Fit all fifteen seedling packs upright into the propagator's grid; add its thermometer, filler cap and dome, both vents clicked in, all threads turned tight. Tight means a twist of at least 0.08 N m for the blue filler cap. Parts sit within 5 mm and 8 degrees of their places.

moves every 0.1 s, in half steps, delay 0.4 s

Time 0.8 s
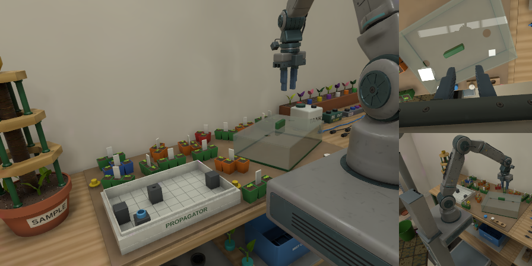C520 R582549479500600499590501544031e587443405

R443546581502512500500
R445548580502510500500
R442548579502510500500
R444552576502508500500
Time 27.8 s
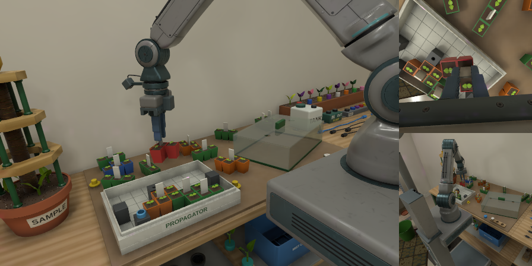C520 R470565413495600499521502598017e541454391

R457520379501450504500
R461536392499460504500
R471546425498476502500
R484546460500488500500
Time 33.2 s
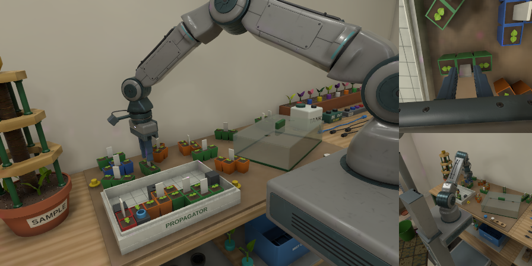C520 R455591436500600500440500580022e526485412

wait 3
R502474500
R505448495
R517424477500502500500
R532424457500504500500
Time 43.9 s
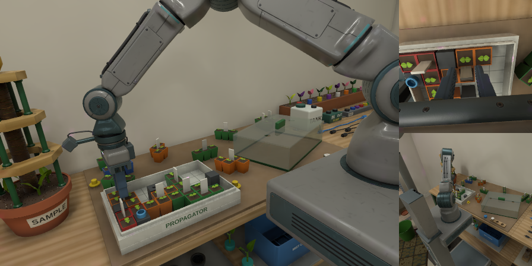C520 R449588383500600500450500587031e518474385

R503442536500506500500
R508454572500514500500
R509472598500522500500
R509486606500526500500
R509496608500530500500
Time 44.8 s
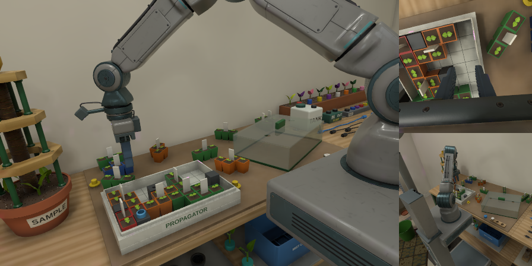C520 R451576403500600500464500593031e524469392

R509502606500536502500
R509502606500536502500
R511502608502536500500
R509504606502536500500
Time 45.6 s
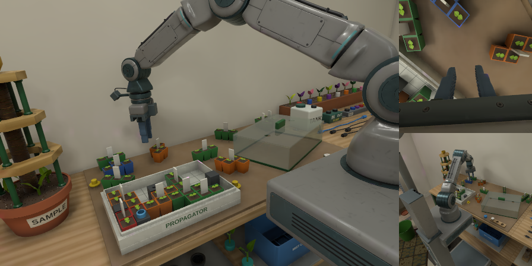C520 R455577447500600500515500599031e526480408

R504520556502510502500
R502512526
R501504510500502500500
hold
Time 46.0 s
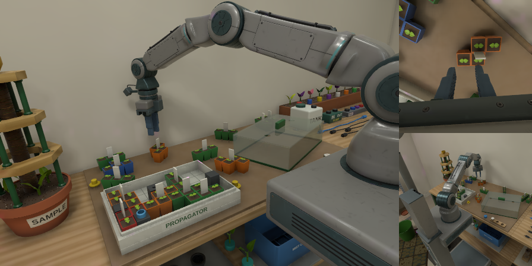C520 R457579468500600499534501594031e525494417

hold
R500526500500502500497
R502548500500504500500
R502556500500504500497
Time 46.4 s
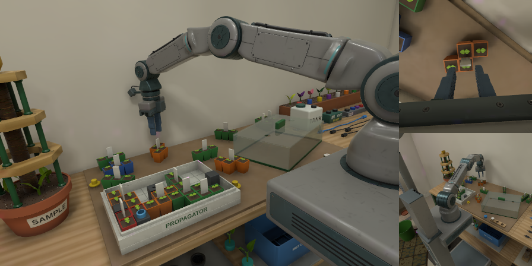C520 R458581473500600500538500593031e524501420

R500544500
R500528500500500500497
R500514500
R500506500500498500497
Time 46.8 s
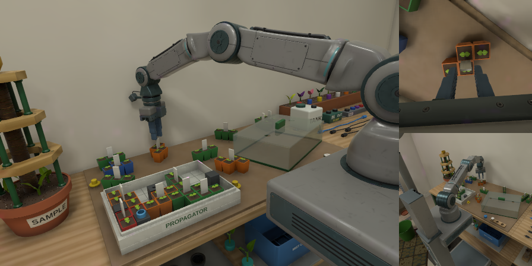C520 R458587473500600500539500592025e524504420

hold
R500502500500500500497
hold
hold
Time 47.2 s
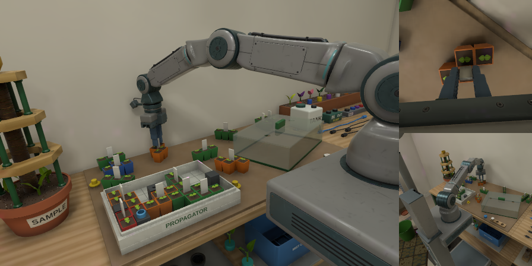C520 R458592473500600500539500592020e523508421

hold
R503480492500498500500
R505458477500494500500
R509444446502486502500
R513452419502478500500
R513462405500470500500
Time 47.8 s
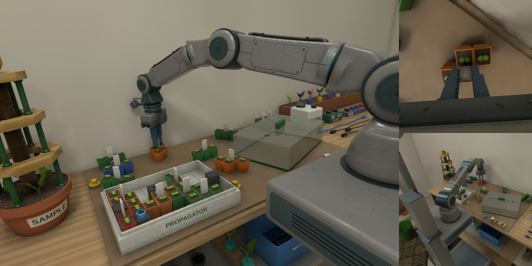C520 R458592473500600500539500592018e523508421

R513472405498464500500
R514476411498462498497
R513478415500464498500
R511480420500464500500
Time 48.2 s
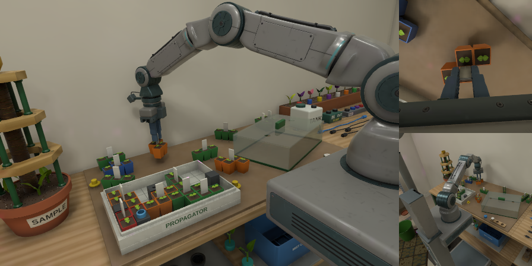C520 R459584464500600500531500595018e526491416

R511484420500464500500
R511484420500462498500
R511484418500462498500
R511482418500464500500
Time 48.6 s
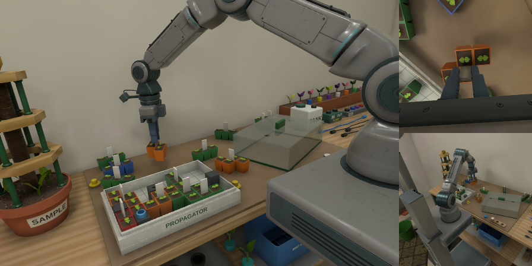C520 R461579445500600500505500600018e530477409

R512484414498464500500
R513490405498466500500
R513496405500468498500
R512508424500478498500
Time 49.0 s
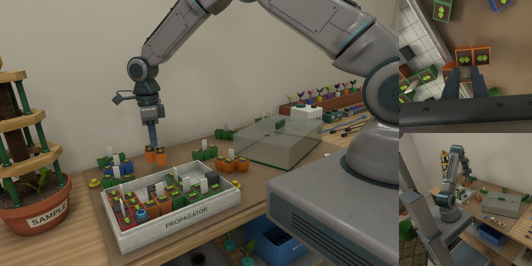C520 R463575428500600501479499598017e532468403

R507518449500486500500
R503518475
hold
hold
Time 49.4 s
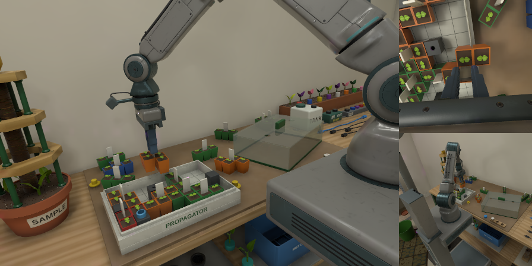C520 R466573410500600500456500590017e535461396

hold
hold
hold
R500512500
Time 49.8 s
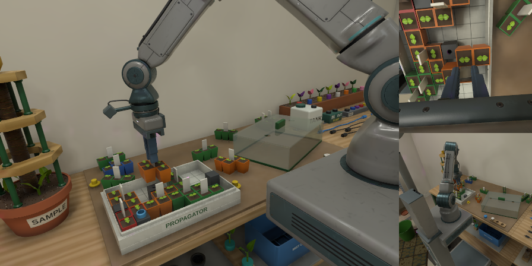C520 R467576403500600500450500587017e534460394

R500526500500502500500
R500542500
R500550502
R502546502
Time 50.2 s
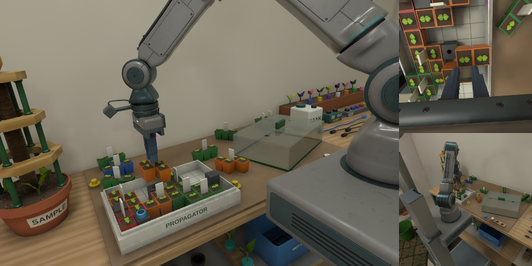C520 R467576403500600500450500587017e534460394

R500534500
R500516498
hold
hold
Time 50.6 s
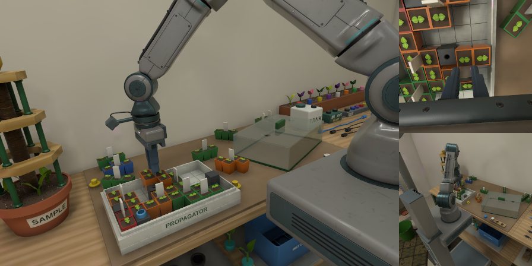C520 R467585403500600500451500587017e531464395

R500500500500500500514
hold
hold
hold
R502482502
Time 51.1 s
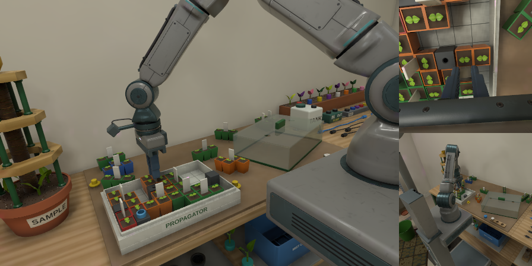C520 R467588403500600500451500587017e529467396

R504454501
R524440515500498500500
R562450536500494500500
R593472556500490500500
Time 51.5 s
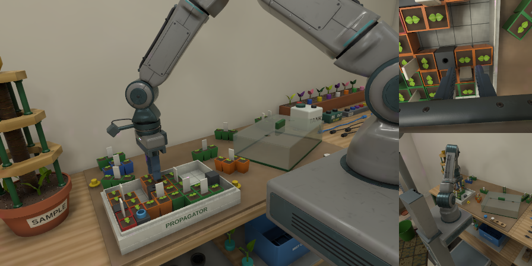C520 R467588403500600500451500587031e529467396

R604486562500486500500
R603496560500484498500
R604500562500482498500
R606502562500482498500
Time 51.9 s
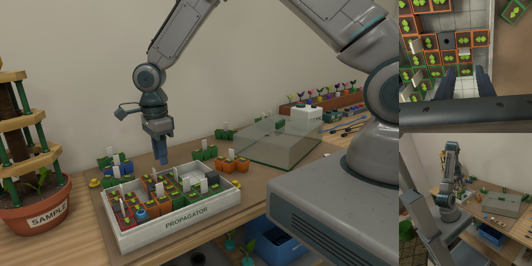C520 R475578408500600500449499586031e536460396

R606502562500482500500
R603506560500484500500
R601510561500486498500
R588514554500490498500
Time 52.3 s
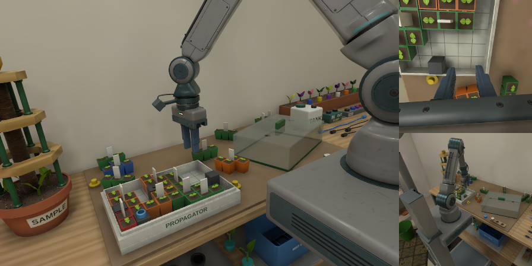C520 R496577420500600500439499579031e550453401

R568520541500492498500
R544520524
R520510511
R505502503500500500500
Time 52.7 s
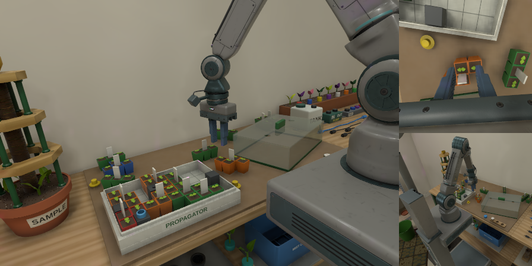C520 R517578433500600500431500572031e563450407

hold
hold
R500522500500500500497
R500542500
